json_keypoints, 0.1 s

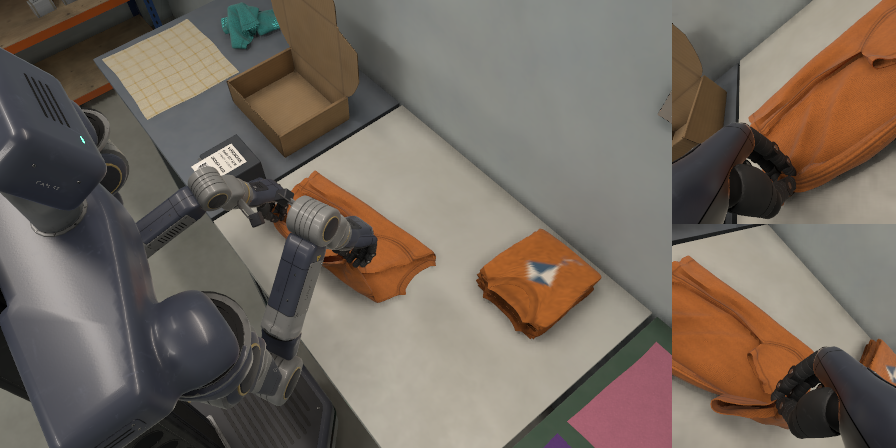R 387 -55 115, -20 -3 -98, 96 17 -21, 0, tips 15 52 120, 23 56 126, 5 51 123, -13 50 122, -28 52 109. L 350 176 27, -2 0 -100, -99 -14 2, 0, tips 17 -46 121, 22 -58 126, 5 -53 124, -13 -49 122, -27 -51 110. Base. Camera 117 -515 1046, 27 48 -83, 80 -60 -8
{"right": {"points": [411.4, -51.0, 232.8, 377.2, -56.7, 117.5, 396.5, -53.3, 113.4], "thumb": [15.1, 52.2, 119.6], "index": [22.5, 56.5, 125.7], "middle": [4.7, 51.0, 123.0], "ring": [-12.5, 49.6, 121.5], "little": [-27.7, 51.6, 109.2]}, "left": {"points": [351.8, 176.8, 146.7, 339.6, 175.1, 26.9, 359.5, 177.9, 26.5], "thumb": [17.0, -45.9, 121.5], "index": [21.7, -58.1, 126.3], "middle": [4.6, -52.9, 124.1], "ring": [-12.7, -49.2, 121.8], "little": [-27.2, -51.2, 109.6]}, "base": [0.0, 0.0, 0.000]}

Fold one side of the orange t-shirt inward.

{"right": {"points": [421.2, -49.0, 233.7, 384.4, -55.8, 119.3, 403.6, -52.4, 114.7], "thumb": [20.7, 80.8, 99.7], "index": [19.2, 31.8, 113.1], "middle": [5.0, 42.6, 118.6], "ring": [-12.5, 49.6, 121.6], "little": [-27.6, 52.2, 109.2]}, "left": {"points": [360.0, 178.6, 150.0, 342.8, 176.1, 30.8, 363.1, 178.9, 29.6], "thumb": [21.9, -80.9, 98.3], "index": [19.2, -30.2, 112.9], "middle": [4.5, -43.1, 118.7], "ring": [-12.7, -49.1, 121.8], "little": [-27.6, -51.6, 109.6]}, "base": [-0.1, 0.0, 0.000]}
